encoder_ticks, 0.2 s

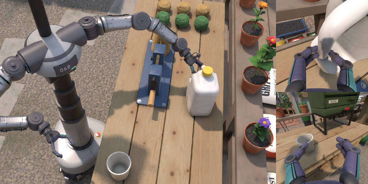R joints 64 73 87 132 -22 49 9, 388 -195 220, 96 20 -21, 21 -98 1, 56, tips 0 -34 96, 8 33 97, -8 33 97. L joints 97 68 38 51 16 -15 10, 427 543 158, 80 17 -57, 20 -98 0, 17, tips 0 18 96, 8 -12 97, -8 -10 95. Torso joints 384. Camera 960 -319 1385, -43 37 -83, 64 77 1
2777,2882,3040,3554,1803,2606,2151,56,0,-34,96,8,33,97,-8,33,97,3154,2823,2481,2623,2226,1879,2159,17,0,18,96,8,-12,97,-8,-10,95,384

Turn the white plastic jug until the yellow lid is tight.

2777,2881,3040,3553,1804,2606,2151,56,0,-34,96,8,33,96,-8,34,96,3205,2889,2469,2689,2183,1847,2115,0,0,-12,78,8,6,87,-8,4,89,384
